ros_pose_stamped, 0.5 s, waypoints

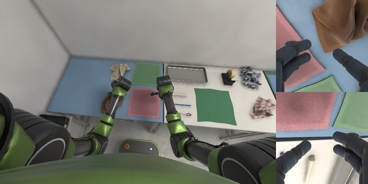R 534 -123 913, 48 2 -88, 83 31 46, 34, tips 0 -26 146, 12 25 147, -12 25 147. L 482 185 928, 0 0 -100, 59 81 0, 34, tips 0 26 146, 12 -25 147, -12 -25 146. Base. Head 6 63. Camera 96 6 1753, 45 5 -89, 10 -99 0
right_pose: {position: {x: 0.5336, y: -0.1231, z: 0.9128}, orientation: {x: 0.566, y: 0.786, z: 0.153, w: 0.193}}
right_gripper: {position: 0.0339}
right_thumb: {thumb_x: 0.0000, thumb_y: -0.0259, thumb_z: 0.1457}
right_index: {index_x: 0.0115, index_y: 0.0252, index_z: 0.1469}
right_middle: {middle_x: -0.0115, middle_y: 0.0250, middle_z: 0.1470}
left_pose: {position: {x: 0.4824, y: 0.1846, z: 0.9282}, orientation: {x: -0.309, y: -0.951, z: -0.002, w: 0.002}}
left_gripper: {position: 0.0337}
left_thumb: {thumb_x: 0.0000, thumb_y: 0.0259, thumb_z: 0.1456}
left_index: {index_x: 0.0115, index_y: -0.0248, index_z: 0.1469}
left_middle: {middle_x: -0.0115, middle_y: -0.0249, middle_z: 0.1464}
base: {forward: 0.0000, left: 0.0000, turn_left: 0.000}
head: {pan: 0.101, tilt: 1.100}

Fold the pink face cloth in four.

right_pose: {position: {x: 0.5394, y: -0.1274, z: 0.9113}, orientation: {x: 0.392, y: 0.897, z: 0.090, w: 0.183}}
right_gripper: {position: 0.0337}
right_thumb: {thumb_x: 0.0000, thumb_y: -0.0258, thumb_z: 0.1457}
right_index: {index_x: 0.0115, index_y: 0.0253, index_z: 0.1470}
right_middle: {middle_x: -0.0115, middle_y: 0.0248, middle_z: 0.1471}
left_pose: {position: {x: 0.4988, y: 0.1793, z: 0.9258}, orientation: {x: -0.375, y: -0.927, z: -0.004, w: -0.001}}
left_thumb: {thumb_x: 0.0000, thumb_y: 0.0262, thumb_z: 0.1456}
left_index: {index_x: 0.0115, index_y: -0.0252, index_z: 0.1470}
left_middle: {middle_x: -0.0115, middle_y: -0.0247, middle_z: 0.1471}
base: {forward: -0.0003, left: -0.0002, turn_left: -0.001}
head: {pan: 0.103, tilt: 1.100}
